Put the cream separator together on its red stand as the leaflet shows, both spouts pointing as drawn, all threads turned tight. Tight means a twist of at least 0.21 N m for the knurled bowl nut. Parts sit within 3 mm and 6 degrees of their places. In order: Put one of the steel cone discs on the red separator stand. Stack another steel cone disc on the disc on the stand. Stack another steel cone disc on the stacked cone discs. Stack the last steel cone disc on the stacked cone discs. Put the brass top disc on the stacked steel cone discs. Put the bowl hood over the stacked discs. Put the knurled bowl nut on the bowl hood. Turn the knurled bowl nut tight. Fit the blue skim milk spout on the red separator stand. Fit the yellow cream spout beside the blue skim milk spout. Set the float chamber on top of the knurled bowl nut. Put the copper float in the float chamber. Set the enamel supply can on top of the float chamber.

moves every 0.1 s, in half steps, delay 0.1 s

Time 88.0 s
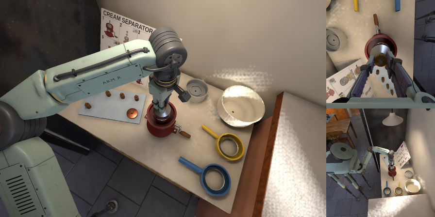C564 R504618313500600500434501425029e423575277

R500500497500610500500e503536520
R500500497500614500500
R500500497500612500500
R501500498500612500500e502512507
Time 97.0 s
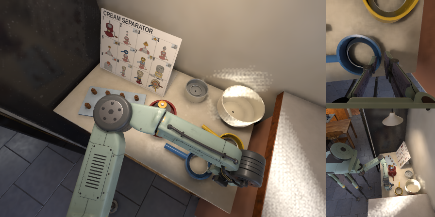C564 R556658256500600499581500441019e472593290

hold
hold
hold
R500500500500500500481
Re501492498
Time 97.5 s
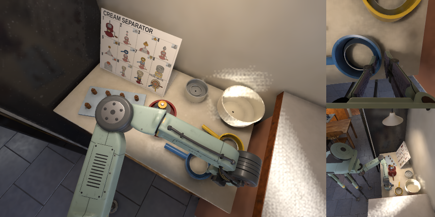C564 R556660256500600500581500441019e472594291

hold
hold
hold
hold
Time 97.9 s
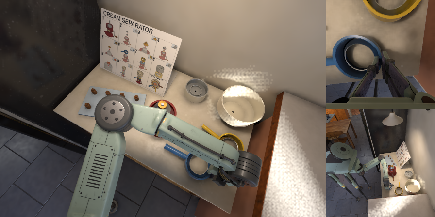C564 R556660256500600500580500441005e472593290

hold
hold
hold
hold
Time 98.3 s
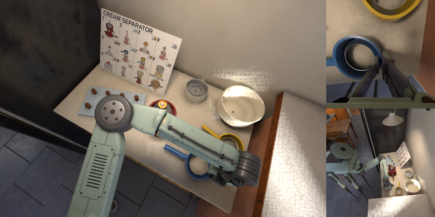C564 R556660256500600500580500441005e472593290

R499474502500498500500
R498444503500494500500
R493414510502488501500e485456489
R490398517502484501500e481446486
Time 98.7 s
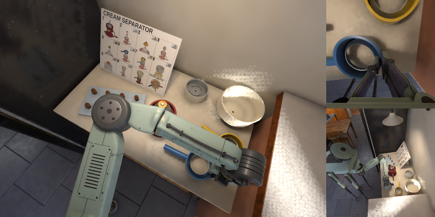C564 R555653257501600499582499443005e471591290

R482394529502482501500e473448486
R474396538499480502500e465454487
R469406549499480502500e459460488
R464412556502478501500e458464487
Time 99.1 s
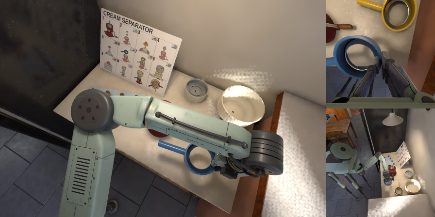C564 R551632263501600499589499455005e465581287

R458418564502476501500e456466485
R456424567500476503500e456470485
R453428575500476503500e456474485
R451432578502476501500e458478487
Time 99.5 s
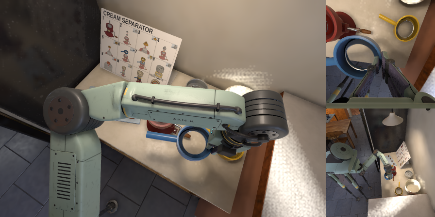C564 R543615276500600499595499470005e455575285

R449440577502476501500e462480487
R447444580500476503500e467484488
R446452584499478502500e471486489
R442462589500478500500e473490490
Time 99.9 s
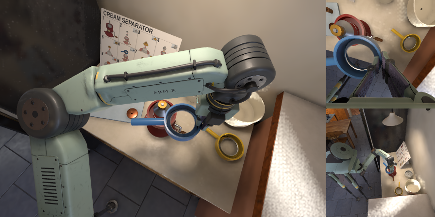C564 R532603292500600499599499487005e447571282

R443484587502478501500e472500494
R448510581502480501500e474510501
R458544564500482503500e472522507
R470570545502484501500e472532512
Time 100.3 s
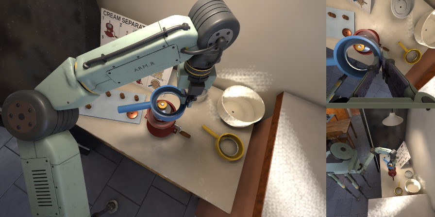C564 R521601310501600499600499501005e441571281

R485574524502486501500e477532511
R494556508502490501500e485522507
R499532502e495510504
hold
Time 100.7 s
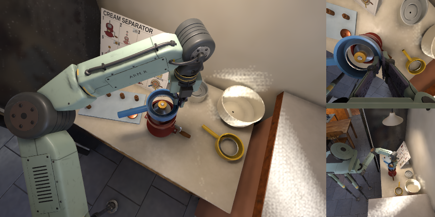C564 R518615314501600500600499510005e436577283

R500500500499500502500
hold
R500502500
R500516500499502504500
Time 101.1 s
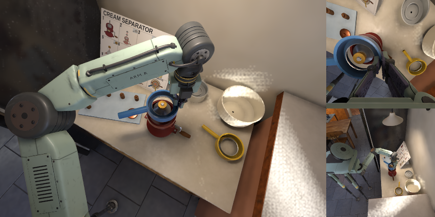C564 R518615314501600500600499510005e436577283

R500532500499502509500
R500548500500502507500
R500554500e495518506
R500544500
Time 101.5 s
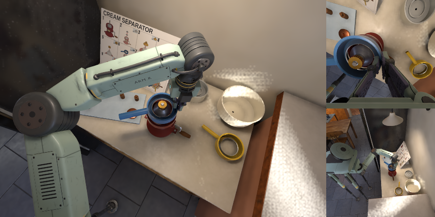C564 R518621314497600500600503509005e437580285

R500530500
R500514500
hold
hold
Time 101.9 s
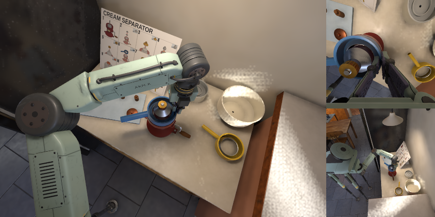C564 R518629314497600500600503509005e435583286

R500500500500500500510
R500500500500500500508
hold
hold
hold
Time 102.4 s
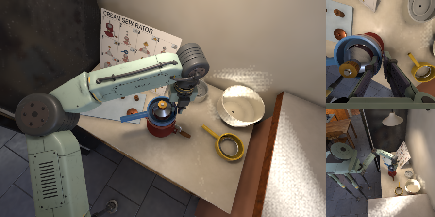C564 R518629314497600500600503509014e435583286

hold
R501480498
R505460496500500500509
R521462485e522476497
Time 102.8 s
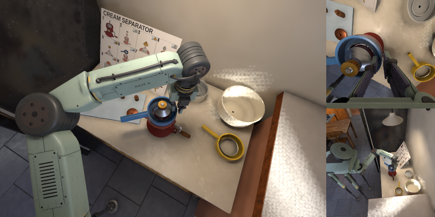C564 R518628314497600500600503509014e436583285

R542482473e534482500
R567510460e549494508
R582528449e559504511
R587540445e563510512
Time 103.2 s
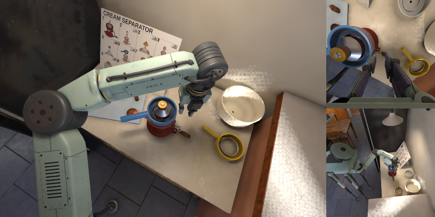C564 R528624308497600500600503509023e442579286

R585544445500500497500e563514512
R586546447e565516510
R583548447e567518507
R585552445500500497500e571520505
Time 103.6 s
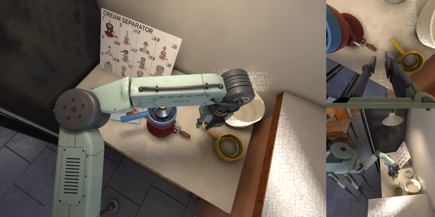C564 R546633297498600499600502509023e456582288

R582552449e570522502
R581558450e572526500
R572560456501500498500e566530498
R552554466e546526499
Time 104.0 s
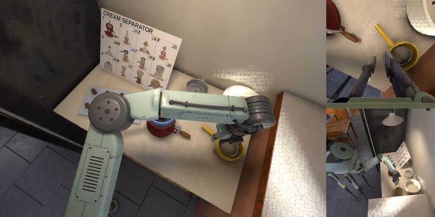C564 R562645286498600499600502509023e471586288

R533546479e527522500
R513526492500500497500
R504510498
hold
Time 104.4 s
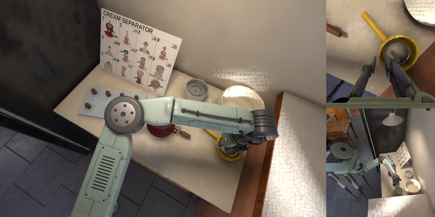C564 R568652283499600499600501509023e479591288

hold
hold
R498516499501500498500
R498534499
R498542499
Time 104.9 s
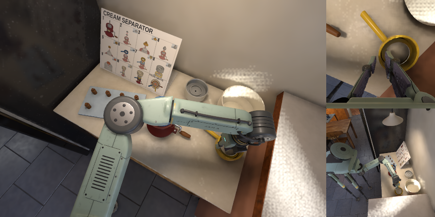C564 R568653282500600500600500509023e478591289

R499534502
R498520499
hold
R500500500
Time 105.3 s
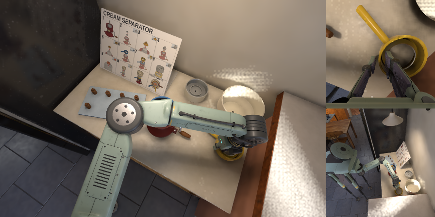C564 R568660282500600500600500509023e478595290

hold
R500500500500500500477
R500500500
hold
hold
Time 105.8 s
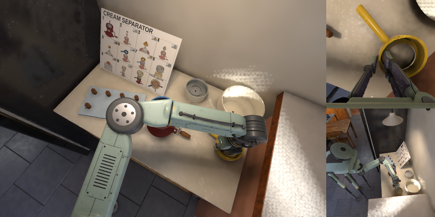C564 R568660282500600500600500509018e478595290

hold
hold
hold
hold
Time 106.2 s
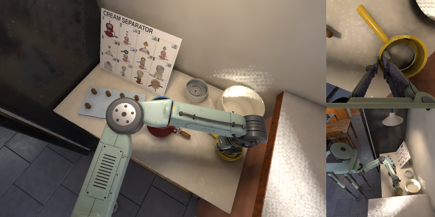C564 R568660282500600500600500509010e478595290

hold
hold
R500472500500492500500e499478494
R499442502500480500500e497462490
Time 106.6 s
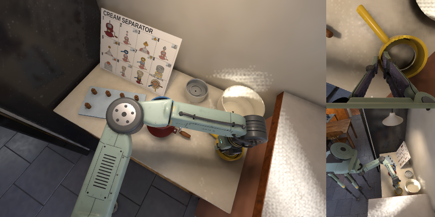C564 R568660282500600500600500509009e478595290

R493410502500464500500e492448487
R486394505500450500500
R478388506500438500500e480460490
R467388511500432500500e474464491
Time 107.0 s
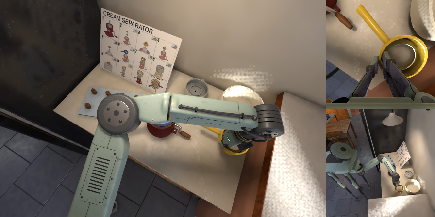C564 R566641283500600500593500537009e476586287

R457396515500430500500
R449400519500428500500e458466494
R437412521500426500500
R427422526500426500500
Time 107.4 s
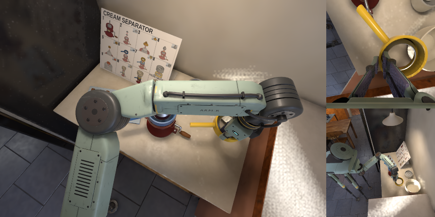C564 R557620286501600500563499577009e469578286

R417430529499424502500e431472489
R410438531499426502500e430486494
R405450535499426502500e422482488
R401460537502428501500e417474479
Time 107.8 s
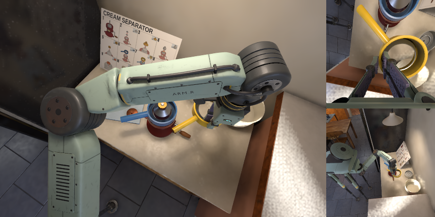C564 R542608291501600500521500598009e456573284

R394472536502428501500e408474473
R398490534499434502500e414498482
R412522532499440502500e424526496
R435550524499450502500
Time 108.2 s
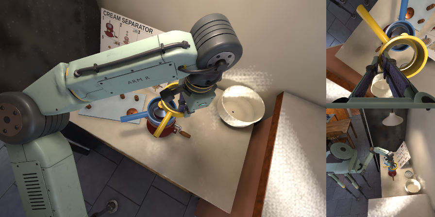C564 R519602299501600500465500594009e437569279

R462562514499460502500
R481554506500470500500
R494532501502484501500
hold
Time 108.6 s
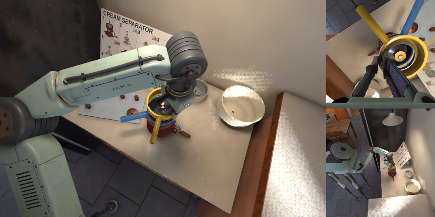C564 R512613302500600500442500582009e428575280

R500500500
hold
R500502500
R500514500
R500528500
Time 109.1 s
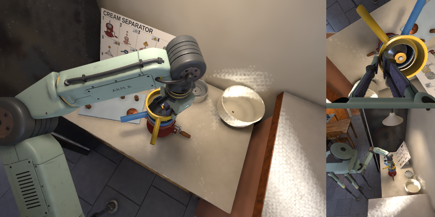C564 R512614302500600500442500581009e427576280

R500532500e495512504
R502526501e496508502
R501514498e497504500
Re500502500
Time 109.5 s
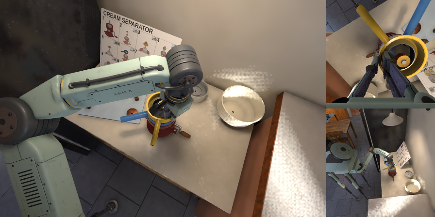C564 R512620302500600500442500581009e426578281

hold
hold
R500500500498500499510
hold
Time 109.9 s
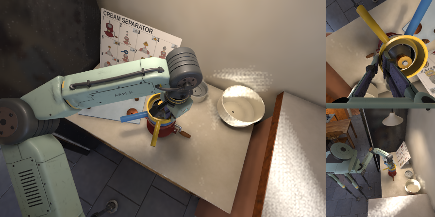C564 R512621302500600500442500581009e426579281

hold
hold
hold
hold
R500478500
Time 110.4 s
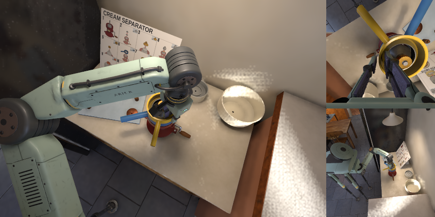C564 R512621302500600499442501581019e426579281

R505456504500496500500
R519448514502486501500e531466495
R538462530500474500500e547466500
R558482550500462500500
